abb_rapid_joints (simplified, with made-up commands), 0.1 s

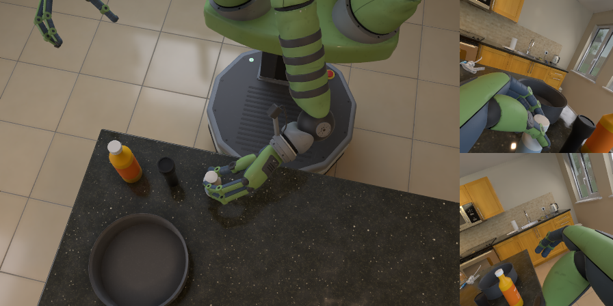R joints 76 -11 6 143 90 68 -92, 378 -451 232, 63 61 -49, 77 -58 27, 118, tips 15 -28 141, 23 110 144, 6 110 144. L joints -67 70 -60 122 155 69 -79, 607 -119 98, 15 -83 -53, -97 -3 -24, 25, tips 15 -23 147, 23 -64 144, 6 -61 143. Torso joints 506. Camera 900 -5 1033, -35 -9 -93, -22 98 -1
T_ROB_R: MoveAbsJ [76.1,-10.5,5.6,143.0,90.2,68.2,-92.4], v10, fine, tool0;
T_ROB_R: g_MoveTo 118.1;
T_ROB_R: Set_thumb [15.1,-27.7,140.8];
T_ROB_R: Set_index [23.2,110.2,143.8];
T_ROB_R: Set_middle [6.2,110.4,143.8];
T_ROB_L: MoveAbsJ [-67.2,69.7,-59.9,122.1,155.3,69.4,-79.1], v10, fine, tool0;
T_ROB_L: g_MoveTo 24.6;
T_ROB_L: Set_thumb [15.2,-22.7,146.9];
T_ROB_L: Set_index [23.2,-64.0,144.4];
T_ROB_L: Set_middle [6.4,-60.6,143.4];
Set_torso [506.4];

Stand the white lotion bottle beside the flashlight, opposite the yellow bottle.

T_ROB_L: MoveAbsJ [-67.1,69.9,-59.7,122.1,155.6,69.5,-79.2], v10, fine, tool0;
T_ROB_L: g_MoveTo 9.6;
T_ROB_L: Set_thumb [16.7,-34.1,146.8];
T_ROB_L: Set_index [21.8,-53.3,141.0];
T_ROB_L: Set_middle [6.2,-57.1,141.6];
